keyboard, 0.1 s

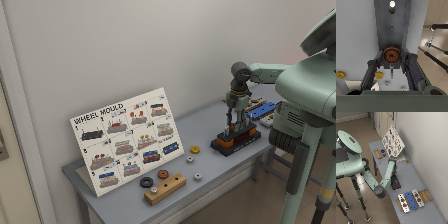R 292 755 1187, 0 100 1, 63 1 -78, 42. Base. Camera 865, 0 50 86, 100 0 0

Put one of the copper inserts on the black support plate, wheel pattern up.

> f2 x8
